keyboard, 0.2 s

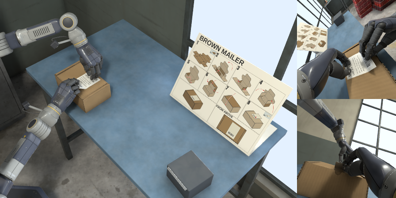R -305 962 944, 38 36 85, 39 -90 21, 0, tips 14 41 123, 22 52 125, 6 52 124, -10 43 56, -22 42 51. L -245 967 1002, -3 100 2, -75 -3 66, 10, tips 15 -34 124, 24 -59 125, 7 -59 125, -10 -41 66, -21 -39 59. Base. Camera 1864, 0 75 67, 100 0 0

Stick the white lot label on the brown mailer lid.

L> d3 w3 z2
